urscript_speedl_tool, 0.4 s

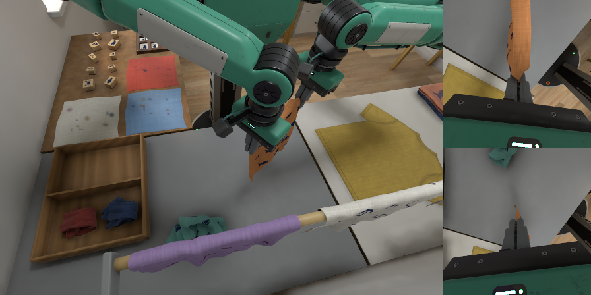R 82 414 256, 0 100 0, -71 0 71, 2. L 224 415 403, -8 100 -5, -59 -1 81, 2. Base. Camera 719, 2 85 52, 100 -3 0

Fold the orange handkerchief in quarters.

speedl(in_tool([-0.020, -0.104, 0.017, 0.01, 0.00, -0.68]), a=5) # right
rq_move(255) # right
speedl(in_tool([0.003, 0.034, 0.017, -0.01, 0.00, 0.05]), a=5) # left
rq_move(254) # left
set_base([0.000, 0.000, 0.000])
